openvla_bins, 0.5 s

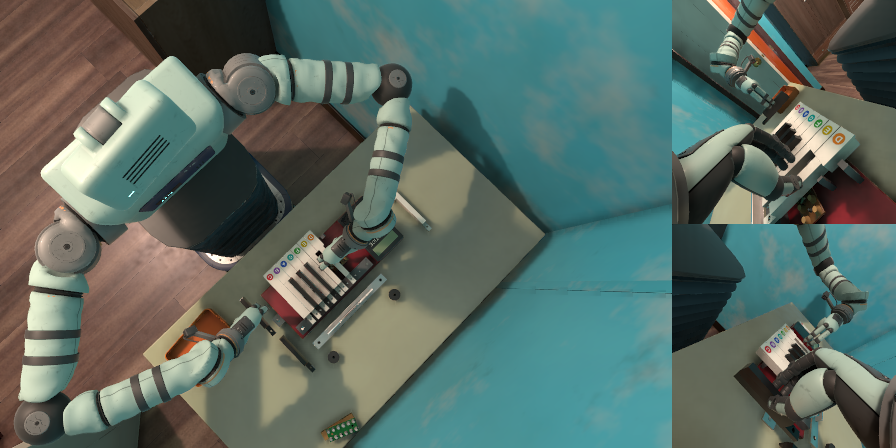R -193 216 1100, 3 9 100, 71 -70 4, 5, tips 13 30 104, 19 48 105, 4 47 105. L -14 79 1131, -12 22 97, 70 -67 24, 16, tips 12 -25 105, 20 -53 105, 5 -53 105. Base. Camera 1208, 1 -13 -99

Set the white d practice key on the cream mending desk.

113 141 166 128 128 128 0 128 128 128 128 128 128 128 128 128 127 130 144 128 128 128 50 128 128 128 128 128 128 128 128 128 128 128 128
